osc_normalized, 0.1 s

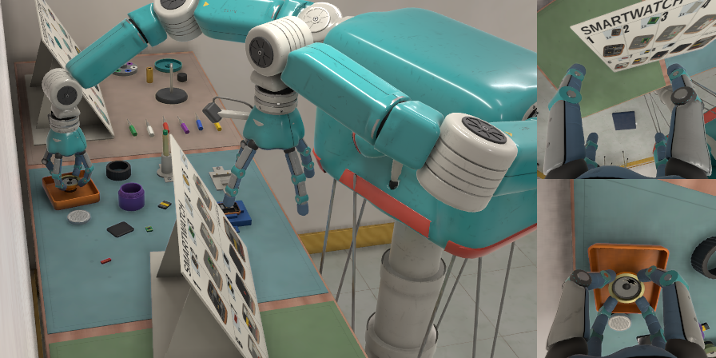R 421 -628 37, 0 0 -100, -59 81 0, 42, tips 0 -28 122, 28 0 122, 0 27 122, -27 0 122. L 417 48 364, 0 0 -100, 0 -100 0, 126, tips 0 73 123, 73 0 123, 0 -73 123, -73 0 123. Base. Camera 1090 857 991, -55 -66 -51, -79 61 5

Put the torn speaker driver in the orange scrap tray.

[-0.002, 0.002, -0.019, 0.000, 0.000, 0.000, 0.58, 0.000, 0.000, 0.000, 0.000, 0.000, 0.000, 0.000, 0.000, 0.000, 0.000, 0.000, 0.000, 0.000, 0.000, 0.000, 0.000, 0.000, 0.000, -1.00, 0.000, 0.000, 0.000, 0.000, 0.000, 0.000, 0.000, 0.000, 0.000, 0.000, 0.000, 0.000, 0.000, 0.000, 0.000]
